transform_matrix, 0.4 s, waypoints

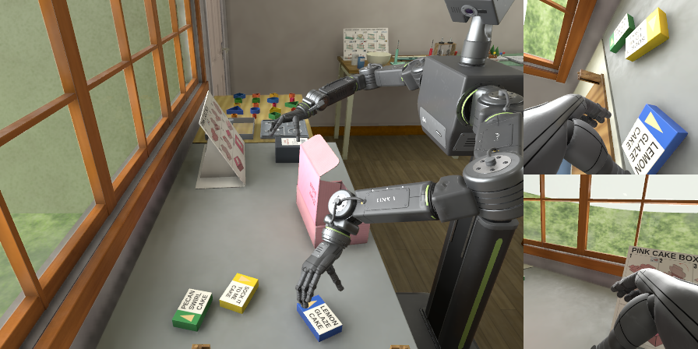R 556 -197 196, 20 64 -74, 95 6 31, 81, tips 13 -10 103, 17 89 104, 3 89 105, -11 91 103, -24 88 86. L 495 446 81, -17 39 -91, -91 -41 0, 81, tips 13 11 103, 18 -87 105, 3 -90 105, -10 -90 102, -23 -88 86. Base. Camera 601 1036 706, 3 -88 -48, -100 -3 -2
right matrix: -0.241 0.949 0.204 0.556 0.768 0.057 0.638 -0.197 0.594 0.311 -0.742 0.196; gripper: 0.081; thumb: 0.013 -0.010 0.103; index: 0.017 0.089 0.104; middle: 0.003 0.089 0.105; ring: -0.011 0.091 0.103; little: -0.024 0.088 0.086
left matrix: 0.371 -0.912 -0.175 0.495 -0.827 -0.410 0.385 0.446 -0.423 0.002 -0.906 0.081; gripper: 0.081; thumb: 0.013 0.011 0.103; index: 0.018 -0.087 0.105; middle: 0.003 -0.090 0.105; ring: -0.010 -0.090 0.102; little: -0.023 -0.088 0.086
base: 0.000 0.000 0.000

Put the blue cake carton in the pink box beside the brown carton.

right matrix: -0.241 0.949 0.204 0.556 0.767 0.057 0.639 -0.199 0.595 0.311 -0.741 0.196; little: -0.023 0.088 0.085
left matrix: 0.404 -0.895 -0.191 0.496 -0.810 -0.447 0.381 0.450 -0.426 0.001 -0.905 0.077; index: 0.018 -0.089 0.104; middle: 0.004 -0.089 0.105; ring: -0.010 -0.091 0.102
